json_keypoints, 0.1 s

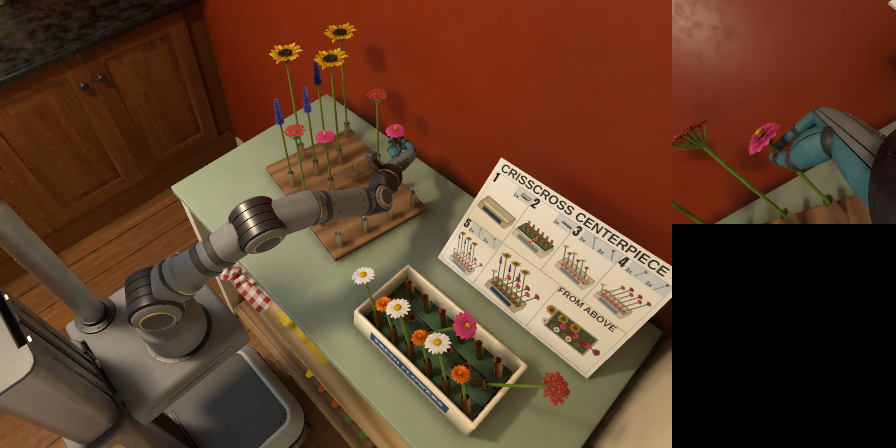R 740 -11 187, 51 85 -16, 86 -50 5, 0, tips 13 30 104, 14 46 106, 6 36 62. Base. Camera 51 -544 1017, 39 43 -81, 74 -68 -1
{"arm": {"points": [679.4, -112.6, 205.9, 731.5, -5.8, 186.3, 748.7, -15.9, 187.2], "thumb": [12.9, 30.3, 104.4], "index": [13.5, 46.2, 105.6], "middle": [5.5, 36.2, 62.2]}, "base": [0.0, 0.0, 0.000]}

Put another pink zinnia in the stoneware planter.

{"arm": {"points": [679.6, -112.4, 208.4, 731.5, -5.5, 188.8, 749.0, -15.8, 189.8], "thumb": [12.9, 33.1, 103.3], "index": [14.4, 41.2, 103.8], "middle": [5.5, 36.2, 59.7]}}
